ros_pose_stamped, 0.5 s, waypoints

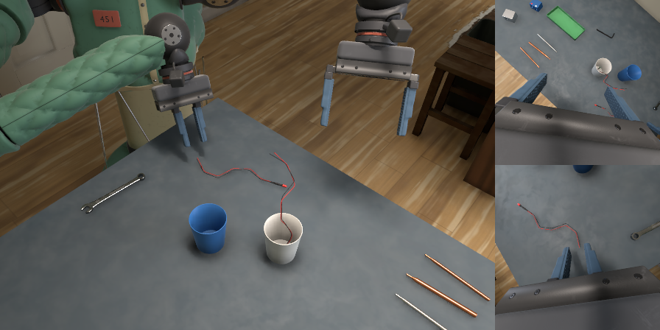R 537 157 55, 49 16 -85, 30 -95 0, 26. L 710 433 218, 58 -19 -79, -31 -95 0, 110. Camera 1211 187 679, -68 8 -73, 12 99 0
right_pose: {position: {x: 0.5365, y: 0.1570, z: 0.0547}, orientation: {x: -0.952, y: -0.147, z: -0.266, w: 0.040}}
right_gripper: {position: 0.0258}
left_pose: {position: {x: 0.7098, y: 0.4330, z: 0.2177}, orientation: {x: 0.934, y: -0.148, z: 0.320, w: 0.050}}
left_gripper: {position: 0.1097}

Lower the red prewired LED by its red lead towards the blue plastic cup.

right_pose: {position: {x: 0.5570, y: 0.1605, z: 0.0119}, orientation: {x: -0.951, y: -0.155, z: -0.266, w: 0.042}}
left_pose: {position: {x: 0.7094, y: 0.4331, z: 0.2179}, orientation: {x: 0.934, y: -0.148, z: 0.320, w: 0.049}}
